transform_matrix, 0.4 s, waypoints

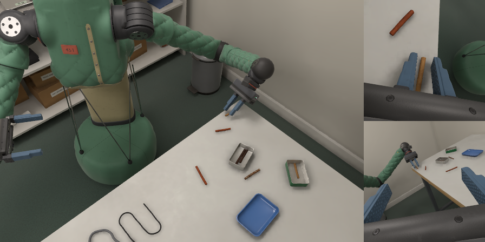R 655 -51 260, -14 99 -7, 99 13 -10, 110. L 429 587 26, 36 -63 -69, -87 -50 0, 23. Camera 1217 294 949, -63 8 -77, 12 99 0
right matrix: 0.094 0.986 -0.136 0.655 0.085 0.129 0.988 -0.051 0.992 -0.105 -0.072 0.260; gripper: 0.110
left matrix: 0.346 -0.867 0.358 0.429 -0.599 -0.498 -0.627 0.587 0.722 0.003 -0.692 0.026; gripper: 0.023

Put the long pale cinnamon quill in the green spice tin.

right matrix: 0.093 0.986 -0.137 0.655 0.085 0.129 0.988 -0.051 0.992 -0.103 -0.071 0.260
left matrix: 0.351 -0.863 0.364 0.429 -0.596 -0.505 -0.624 0.586 0.722 0.002 -0.692 0.017; gripper: 0.017
